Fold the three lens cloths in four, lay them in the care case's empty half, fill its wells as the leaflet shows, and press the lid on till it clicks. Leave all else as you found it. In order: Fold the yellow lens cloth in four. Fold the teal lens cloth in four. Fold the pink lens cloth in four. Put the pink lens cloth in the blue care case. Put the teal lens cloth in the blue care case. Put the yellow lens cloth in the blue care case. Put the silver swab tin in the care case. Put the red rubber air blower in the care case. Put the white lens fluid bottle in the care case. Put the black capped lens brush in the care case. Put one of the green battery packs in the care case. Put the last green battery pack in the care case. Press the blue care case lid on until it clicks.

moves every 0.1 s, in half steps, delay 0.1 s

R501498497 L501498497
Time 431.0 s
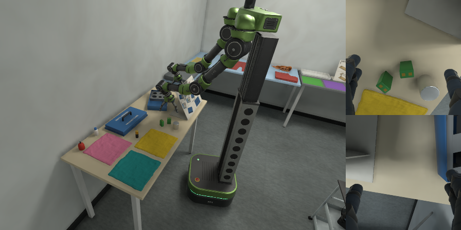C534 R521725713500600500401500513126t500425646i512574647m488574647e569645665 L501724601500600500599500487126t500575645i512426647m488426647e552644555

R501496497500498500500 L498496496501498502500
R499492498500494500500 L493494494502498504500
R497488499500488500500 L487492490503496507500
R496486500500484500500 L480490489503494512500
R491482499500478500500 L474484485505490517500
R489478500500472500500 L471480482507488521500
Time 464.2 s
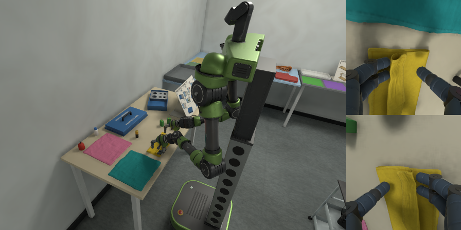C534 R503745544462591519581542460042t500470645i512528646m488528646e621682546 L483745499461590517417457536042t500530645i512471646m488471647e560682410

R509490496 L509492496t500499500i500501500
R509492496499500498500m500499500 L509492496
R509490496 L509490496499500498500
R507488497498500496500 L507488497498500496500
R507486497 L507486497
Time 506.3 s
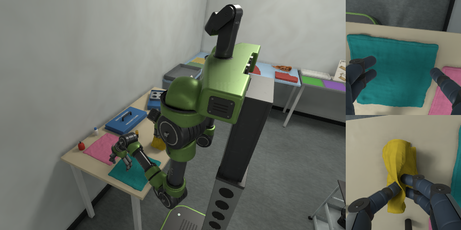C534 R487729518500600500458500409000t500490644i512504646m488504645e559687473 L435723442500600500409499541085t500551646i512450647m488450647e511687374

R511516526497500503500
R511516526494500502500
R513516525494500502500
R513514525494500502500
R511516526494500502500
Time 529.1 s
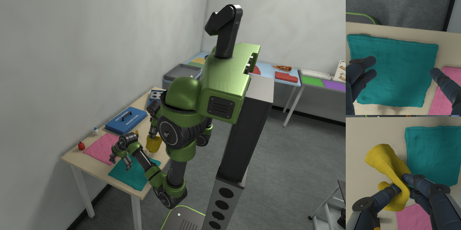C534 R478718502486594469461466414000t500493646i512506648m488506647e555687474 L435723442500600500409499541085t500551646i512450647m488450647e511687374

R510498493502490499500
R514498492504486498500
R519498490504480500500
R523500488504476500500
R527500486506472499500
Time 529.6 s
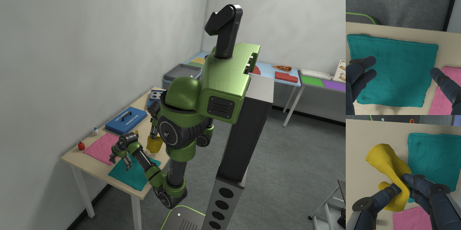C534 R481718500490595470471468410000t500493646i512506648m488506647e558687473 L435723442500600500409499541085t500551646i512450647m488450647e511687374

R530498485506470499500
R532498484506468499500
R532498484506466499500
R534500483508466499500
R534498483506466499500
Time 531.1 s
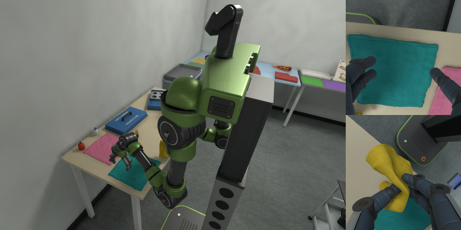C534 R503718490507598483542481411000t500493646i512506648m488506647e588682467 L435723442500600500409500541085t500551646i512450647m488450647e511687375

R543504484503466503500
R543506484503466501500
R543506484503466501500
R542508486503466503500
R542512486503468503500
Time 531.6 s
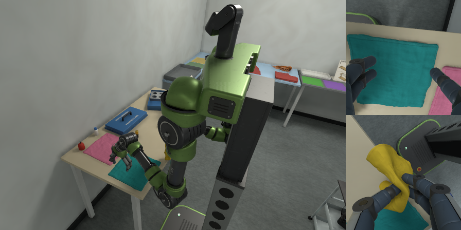C534 R513720487510599488564484424000t500493645i512506648m488506647e602677465 L435723442500600500409499541085t500551646i512450647m488450647e511687375

R542518486503468503500
R533530490501474502500
R519540494
R506548499
R500552500
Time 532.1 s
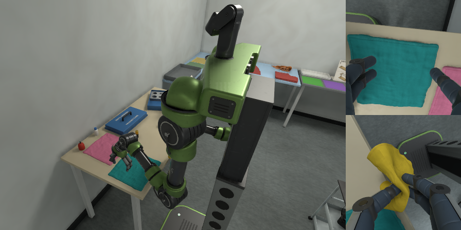C534 R518727485511599490575486436000t500493645i512506648m488506647e610672462 L436723441500600500409499541085t500551646i512450647m488450647e511687375

R498552501
R498552501
R495550504
R491548508
R480540515499500498500
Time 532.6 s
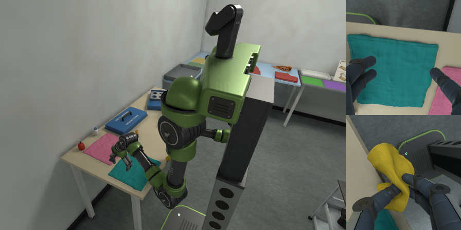C534 R517738486511599490575485436000t500493645i512506648m488506647e608673462 L436723442500600500409499541085t500551646i512450647m488450647e511687375

R471530523497500497500
R465520530496500495500
R462514534495500493500
R460512534495500493500
R460510534495500493500
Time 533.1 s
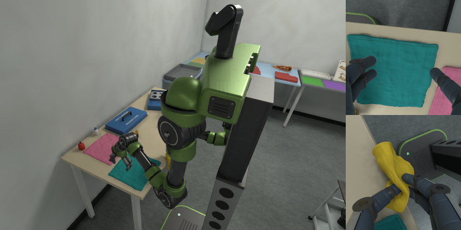C534 R510743492515598487574480436000t500493645i512506648m488506647e596679459 L435723442500600500409499541085t500551646i512450647m488450647e511687375

R460508534496500495500
R462506534496500495500
R460504534496500495500
R460502534496500495500
R460502534496500495500
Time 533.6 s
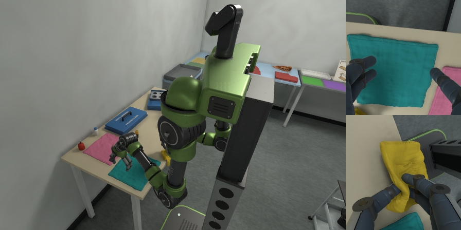C534 R501745500519597483573475437000t500493645i512506648m488506647e582684462 L435723442500600500409499541085t500551646i512450647m488450647e511687375

R461502532496500495500
R460502534498498494500
R460502534498498494500
R460502534497500497500
R462500534497500497500
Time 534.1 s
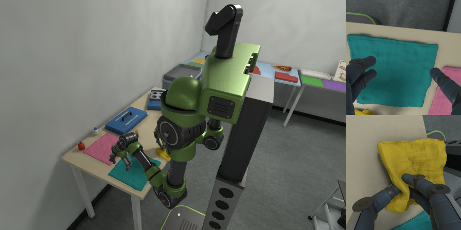C534 R492746508523595480573470438000t500493645i512506648m488506647e569687467 L435723442500600500409499541085t500551646i512450647m488450647e511687374

R460500534497500497500
R460500534
R461500532498500496500
R463500531
R468500527499500498500
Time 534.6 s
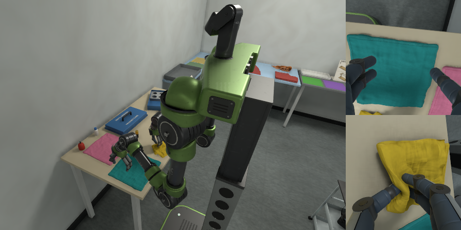C534 R483746515525594478572467439000t500493645i512506648m488506647e557687474 L435723442500600500409499541085t500551646i512450647m488450647e511687374

R473498524
R479498518497500499500
R484498513
R491500508
hold
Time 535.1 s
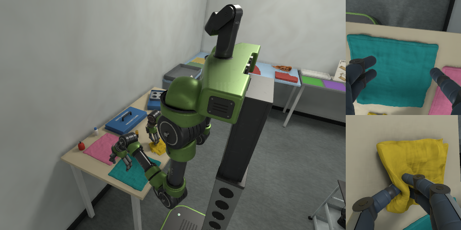C534 R479746519526594477571465439000t500493645i512506648m488506647e551687477 L435723442500600500409499541085t500551646i512450647m488450647e511687374

hold
hold
R498496501t500529481i500476486m500476487
R496496502503500501500t500516490i500488492m500488493
R493494505t500493498i500509498m500508498
R493494505503500503500t500478500i500522499m500521499
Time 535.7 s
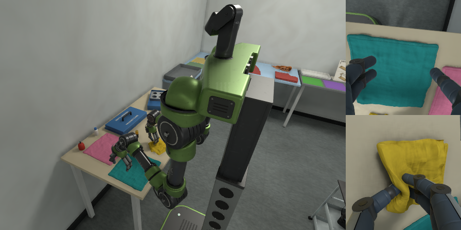C534 R478746520526594478571466439000t500492644i512508646m488508646e551687478 L435723442500600500409499541085t500551646i512450647m488450647e511687374

R492492508504500505500t500475501i500524500m500523500
R492492508504500505500t500482501i500517501
R492492508504500505500t500494500i500507500m500507500
R492494508504500505500i500501500m500502500
R491494508504500505500
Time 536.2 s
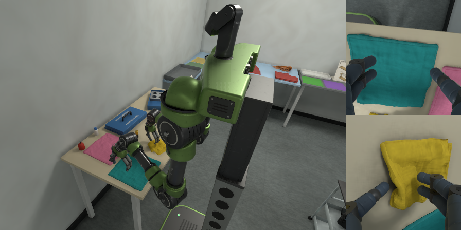C534 R476744522522596481573471438043t500469645i512529646m488529646e550687478 L435723442500600500409499541085t500551646i512450647m488450647e511687374

R491494508504500505500
R490492507504500505500
R492492506504500505500
R492490506505500507500
R494488507508500508500
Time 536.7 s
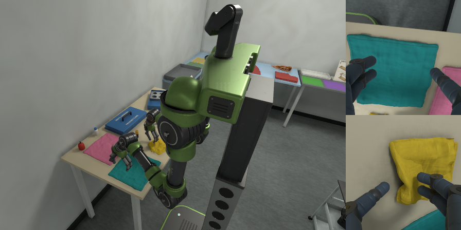C534 R473743524518597484574476437043t500469645i512529646m488529646e550687478 L435723442500600500409499541085t500551646i512450647m488450647e511687374

R495482504508500509500
R498474501511500511500
R503464497513500514500
R507454495513500516500
R511448491513500516500
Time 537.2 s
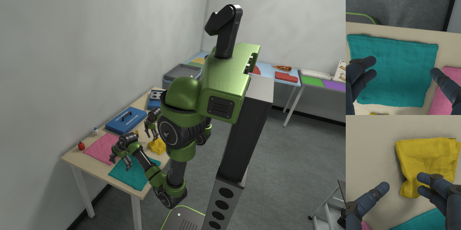C534 R473737524510599492575487435043t500469645i512529646m488529646e555687475 L435723442500600500409500541085t500551646i512450647m488450647e511687374

R516446487513500514500
R519454483512500512500
R517464484509500511500
R512478488508500508500
R507488495
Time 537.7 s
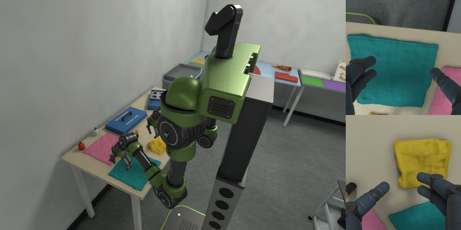C534 R476728522501600500576500435043t500469645i512529646m488529646e564687470 L435723442500600500409499541085t500551646i512450647m488450647e511687374

R503496497501500502500
hold
hold
R499498494500498500500t500499500i500501500m500501500 L504502498t500497500i500502500m500504500
R497498488 L505504496t500489500i500510500m500511500
R495500478500496500500 L507508495t500489500m500511500
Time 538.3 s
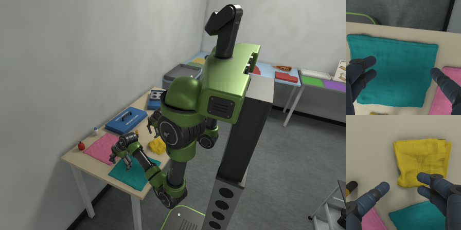C534 R475728521500600500576500435044t500469645i512530646m488530646e564687470 L436724441500600500409499541077t500548646i512453647m488454647e511687374

R491500469500494500500 L508512494t500489500i500511500m500512500
R487502460500492500500 L509518496t500489500i500511500m500511500
R485502454500490500500 L511520495t500495500i500510500m500505500
R483504449500490500500 L513524495t500495500i500506500m500505500
R481506445498488501500 L512526493500498500500t500497499i500502499m500503499
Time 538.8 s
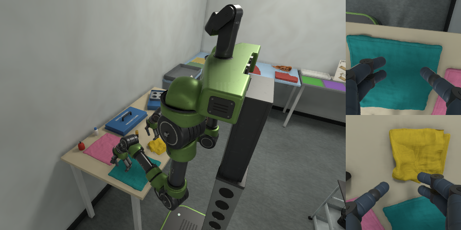C534 R472728513500600501580500440044t500469645i512530646m488530646e565687470 L437727441500600500409499541050t500534646i512468647m488467647e513687372

R480510443498488501500 L512528493t500491498i500505498m500507499
R482512442500488500500 L510528493t500499500i500501500m500501500
R482512442500488500500 L510528493
R482512442500490500500 L510528493
R482514442498490501500 L509528496t500501500
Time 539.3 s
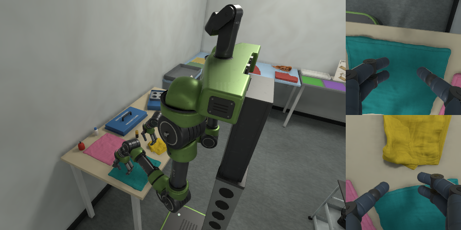C534 R468731501500600501585500447044t500469645i512530646m488530646e566687471 L439733440500600500408500540045t500531646i512469647m488470647e515687370

R482518442498490501500 L509528496
R483520444498490501500 L507530497
R482522447500490500500 L507530497
R484528448500490500500 L506530498500500500500
R486532452500490500500 L506530498
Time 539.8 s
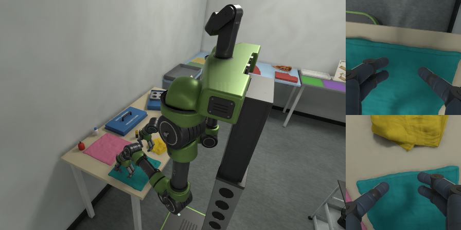C534 R464735489500600500588500453044t500469645i512530646m488530646e565687472 L441740439500600500408500540045t500532645i512469647m488470647e516687369

R491540463 L506528498
R494542476 L505526496
R497542488499498503500 L503522497
R500538496 L504518498
R501530497 L504514498
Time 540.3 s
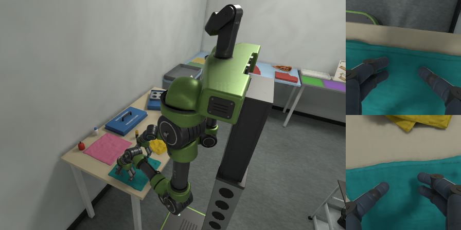C534 R462744483500600500590500457044t500469645i512530646m488530646e564687472 L441746438500600500408500540045t500532645i512469647m488470647e517687368

R502522499500500500500 L502510499
R502512499 L502506499
hold
hold
hold
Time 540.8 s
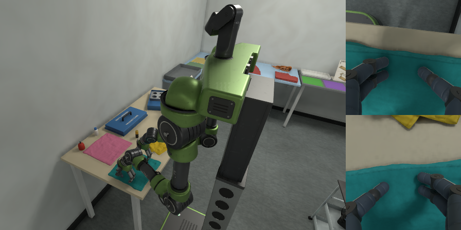C534 R462748483500600500590500457044t500469645i512530646m488530646e564687472 L441748438500600500408500540045t500532645i512469647m488470647e517687368

R502500499 L502500499
R502504499 L502502499
R502506499 L502504499
R502506499 L502506499
R502506499 L502506499
R502506499 L502506499
R502508499
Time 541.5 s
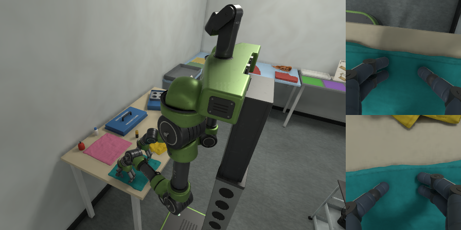C534 R462749483500600500590500457044t500469645i512530646m488530646e564687472 L442749438500600500408500540045t500532645i512469647m488470647e517687369

Ri500501501m500500501
R502506499t500500501m500501501
R502504499
hold
Ri500501501
Rt500499500
hold
Lm500499500
hold
Rt500505500i500495500m500495500 Lt500495500i500505500m500505500
hold
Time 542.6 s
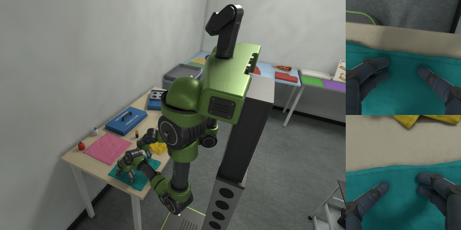C534 R462749483500600500590500457043t500469646i512529647m488529647e564687472 L442749438500600500408500540044t500531645i512470647m488470646e516687369

Rt500505500m500495500 Lt500495500i500505500
Rt500505500i500495500m500495500 Lt500495500i500505500m500505500
R502504499t500505500i500495500m500495500 Lt500495500i500505500m500505500
Rt500505500m500495500 Lt500495500m500505500
Rt500505500i500496500m500495500 Lt500495500i500504500m500505500
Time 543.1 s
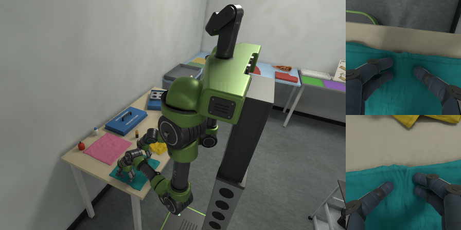C534 R462749483500600500590500457027t500478645i512522646m488521646e564687472 L442749439500600500408500540028t500522645i512477646m488478646e517687369

Rt500505500i500496500m500495500 Lt500495500i500504500m500504500
Rt500505500i500496500m500495500 Lt500496500i500504500m500504500
R502506499t500505500i500496500m500495500 Lt500496500i500504500m500504500
Rt500505500i500496500m500495500 Lt500496500m500504500
Rt500504500m500496500 Lt500496500i500503500m500504500
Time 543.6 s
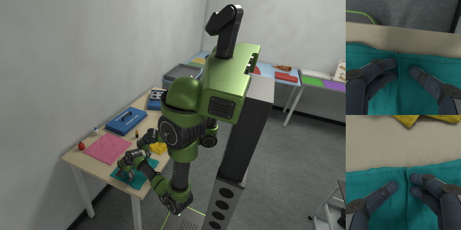C534 R462749483500600500590500457014t500484645i512517646m488515646e564687472 L442749439500600500408500540017t500516645i512482646m488484646e517687369

R503504501t500504500i500497500m500496500 Lt500496501i500503501m500504501
Rt500504501i500497501m500496501 L502506499t500496501i500503501m500504501
Rt500504501i500497501m500496501 Lt500496500i500504500m500505500
R502506499t500504500i500496500m500495500 L502506499t500495500i500504500m500506500
Rt500505500i500495500m500494500 Lt500495500i500504500m500505500
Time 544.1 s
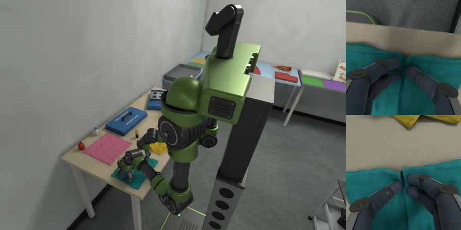C534 R462749483500600500590500457002t500491646i512511646m488509647e564687472 L442749439500600500408500540003t500509645i512487646m488491647e517687369

R502506499t500505500m500494500 L501504497t500495500i500504500m500505500
Rt500503500i500496500m500494500 Lt500495500i500504500m500505500
Rt500500499i500495500m500499499 Lt500499500i500504501m500506500
R502506499i500494500 Li500505500m500502499
R502504499i500494500 Li500506500
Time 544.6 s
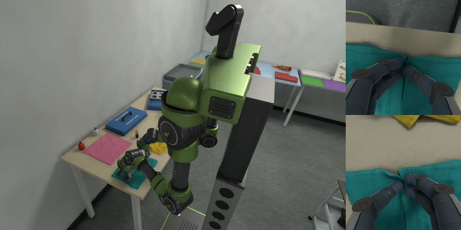C534 R462749483500600500590500457000t500490646i512507647m488508647e564687472 L442749438500600500408500540000t500509646i512491647m488493648e517687369

Ri500494500 Li500507499
Rt500507497i500495498m500495498 Lt500497499i500502499m500503499
R502506499t500518491i500488493m500486494 Lt500486493i500510495m500511495
Rt500528484i500480488m500478489 L500504500t500476486i500518490m500519490
Rt500529481i500478487m500477487 L502504499t500470480i500524487m500525486
Lm500524487
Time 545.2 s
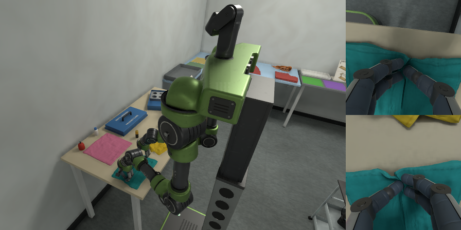C534 R462749483500600500590500457000t500492645i512505646m488506646e564687472 L441749439500600500408500540000t500507645i512493646m488494646e517687369

L502504499
R503504501t500528483
hold
L501506497
hold
R503506501
hold
L502504499
hold
L502506499
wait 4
L501504497
hold
hold
R503504501
hold
hold
R502500499 L502502499
R502496499 L502496499
R502488499 L502488499
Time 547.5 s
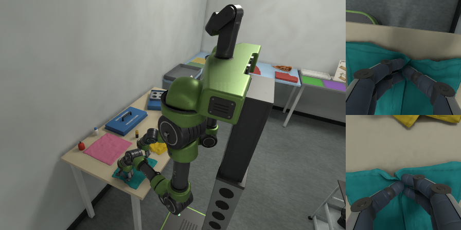C534 R462749483500600500590500457000t500492644i512505646m488506646e564687472 L442749439500600500408500540000t500507645i512493646m488495646e517687369

R502480499t500527483 L504480498
R502472499 L504472498
R504466498 L506468498
R506462498 L506462498
R507460497 L507460497
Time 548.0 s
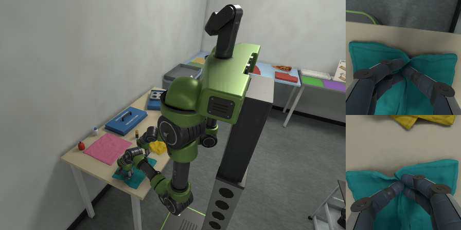C534 R462744483500600500590500457000t500493644i512505646m488506646e565687472 L442744438500600500408500540000t500507645i512493646m488495646e517687368

R509458496 L509458496
R511458495 L511458495499500498500
R513460495 L512460493
R515460494 L514460492
R518462492499500498500 L518462492
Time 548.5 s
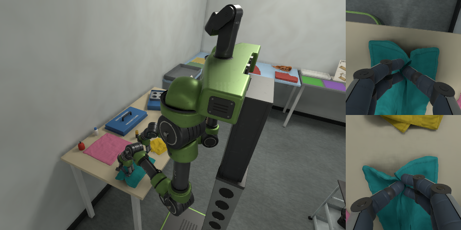C534 R464735482500600500590500457000t500493644i512505646m488506646e566687472 L444735438501600500408500540000t500507645i512493646m488495646e518687367

R520462491 L520462491499500498500
R521464489498500494500 L522464491498500496500
R523466488497500493500 L523466488498500494500
R528470488497500493500 L527468486497500493500
R529472487497500493500 L529472486497500493500
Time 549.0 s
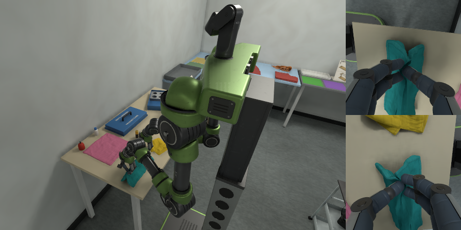C534 R468727480503600499590497457000t500493644i512505646m488506646e568687473 L448727436503600499408503540000t500507645i512493646m488495646e519687365

R533474486497500493500 L531474487495500493500
R532476484498500494500 L533476486495500493500
R532480484498500494500 L533480486498500494500
R531484487 L532484484498500494500
R528486488498500496500 L529488486
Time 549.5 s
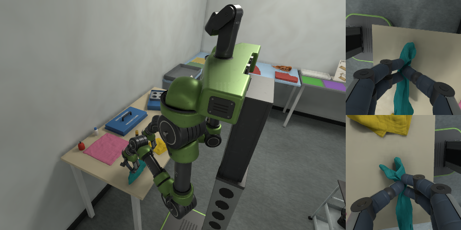C534 R475722477507600497590492457000t500493644i512505646m488506646e571687473 L455722433507600497409508540000t500507645i512493646m488495646e521687363

R526490489498500496500 L523490488498500496500
R520492491 L520492491
R517496493498500496500 L515494494
L509498496499500498500
hold
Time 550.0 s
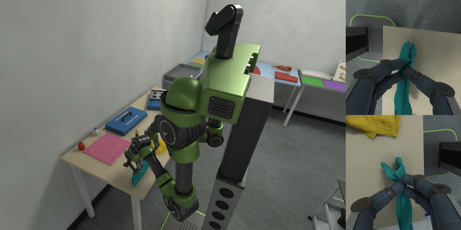C534 R480720475510599495590489457000t500493644i512505646m488506646e573686473 L460720430510599496409511540000t500507645i512493646m488495646e522686361

hold
hold
hold
hold
hold
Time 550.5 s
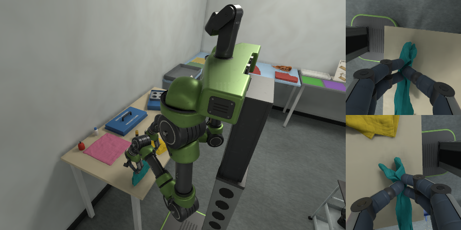C534 R480720475510599495590489457000t500493644i512505646m488506646e573686473 L460720430510599496409511540000t500507645i512493646m488495646e522686361

hold
hold
hold
hold
hold
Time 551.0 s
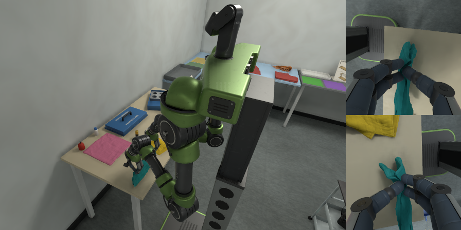C534 R480720475510599495590489457000t500493644i512505646m488506646e573686473 L460720430510599496409511540000t500507645i512493646m488495646e522686361

hold
hold
hold
hold
hold
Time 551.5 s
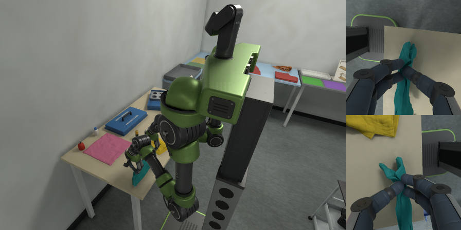C534 R480720475510599495590489457000t500493644i512505646m488506646e573686473 L460720430510599496409511540000t500507645i512493646m488495646e522686361

hold
hold
hold
hold
hold
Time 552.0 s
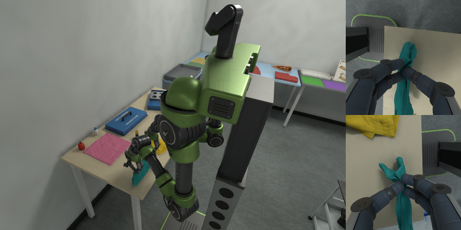C534 R480720475510599495590489457000t500493644i512505646m488506646e573686473 L460720430510599496409511540000t500507645i512493646m488495646e522686361

hold
hold
hold
hold
hold
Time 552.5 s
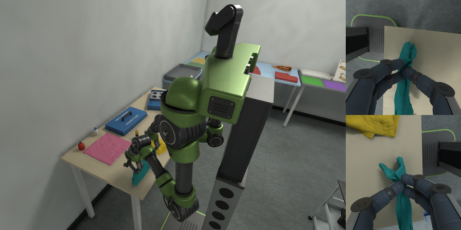C534 R480720475510599495590489457000t500493644i512505646m488506646e573686473 L460720430510599496409511540000t500507645i512493646m488495646e522686361

R507498497 L507498497
R512498493 L512498493
R519498490501502502500 L521498489
R527500486 L527498486
R535500485 L534500483501500502500
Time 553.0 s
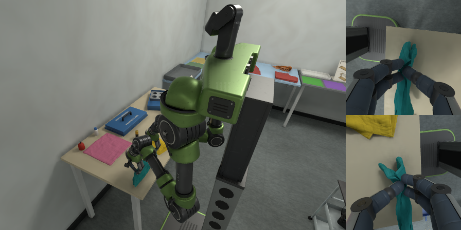C534 R483720473509599496589490457000t500493644i512505646m488506646e576686474 L462720429510599496409511540000t500507645i512493646m488495646e524686359

R542500480 L542500480
R545502479 L548502480
R549502477501500502500 L549502477501500502500
R551504476 L551502476
R551504476502500504500 L551504476501500502500
